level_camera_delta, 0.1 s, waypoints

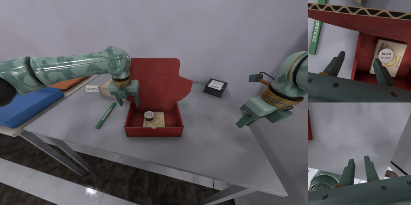R 320 291 231, 0 99 14, 97 -3 26, 23. L -118 318 370, 1 99 14, 100 0 -4, 66. Base. Head 0 40. Camera 442, 0 65 76, 100 0 0

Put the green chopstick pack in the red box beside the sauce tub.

R500500500500500500500 L405501503496502501500 B500499501 E496502
